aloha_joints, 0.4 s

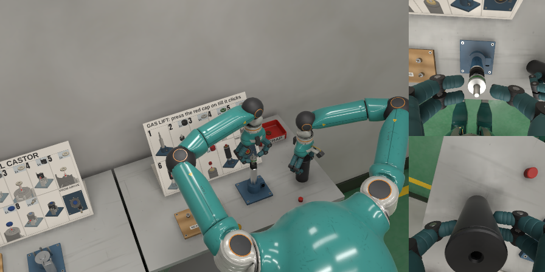R joints 125 77 -95 117 -78 77 129, 460 -207 62, -1 -1 -100, -43 90 0, 42, tips 0 -31 131, 12 28 130, -12 28 130. L joints 131 42 -74 90 -73 96 -11, 480 -9 181, 0 0 -100, 0 -100 0, 32, tips 0 25 130, 12 -24 131, -12 -24 131. Torso joints 373. Base. Camera -588 490 1404, 70 -21 -68, -36 -93 -8
[2.279, 0.724, -1.297, 1.571, -1.270, 1.678, -0.198, 0.25, 0.000, 0.025, 0.130, 0.012, -0.024, 0.131, -0.012, -0.024, 0.131, 2.179, 1.340, -1.661, 2.045, -1.370, 1.339, 2.252, 0.33, 0.000, -0.031, 0.131, 0.012, 0.028, 0.130, -0.012, 0.028, 0.130, 0.373, 0.000, 0.000, 0.000]

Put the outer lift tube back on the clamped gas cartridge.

[2.306, 0.729, -1.280, 1.555, -1.246, 1.709, -0.202, 0.25, 0.000, 0.025, 0.130, 0.012, -0.024, 0.131, -0.012, -0.024, 0.131, 2.217, 1.344, -1.630, 2.036, -1.322, 1.389, 2.249, 0.21, 0.000, -0.017, 0.124, 0.012, 0.015, 0.125, -0.012, 0.016, 0.126, 0.373, 0.000, 0.000, 0.000]
